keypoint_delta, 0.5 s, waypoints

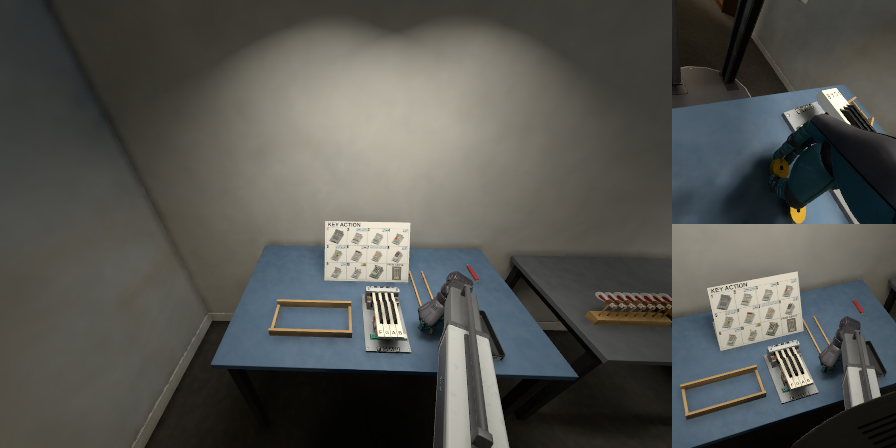R 369 841 506, 7 100 3, -91 7 -41, 18, tips 15 28 122, 24 60 122, 6 63 123, -8 29 64, -17 31 57. Base. Camera 872, 0 56 83, 100 0 0

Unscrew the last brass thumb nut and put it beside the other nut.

R500512500485502493513500506t503523492i498489497m499488495r500500499l500500501 B500500500
